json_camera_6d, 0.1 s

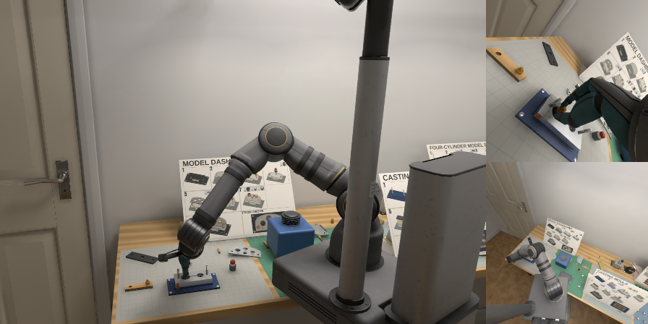R -164 311 1113, -3 93 37, -25 -37 90, 5, tips 13 27 104, 14 51 106, 6 37 55. Base. Camera 1472, 1 -96 -27
{"arm": {"position": [-0.164, 0.311, 1.113], "rotation": [-0.968, 0.068, -0.244, -0.251, -0.368, 0.895], "gripper": 0.005, "thumb": [0.013, 0.027, 0.104], "index": [0.014, 0.051, 0.106], "middle": [0.006, 0.037, 0.055]}, "base": [0.000, 0.000, 0.000]}

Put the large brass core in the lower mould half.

{"arm": {"position": [-0.164, 0.315, 1.113], "rotation": [-0.967, 0.068, -0.244, -0.252, -0.367, 0.895], "gripper": 0.000, "thumb": [0.014, 0.033, 0.102], "index": [0.014, 0.045, 0.104], "middle": [0.006, 0.037, 0.055]}, "base": [0.000, 0.000, 0.000]}
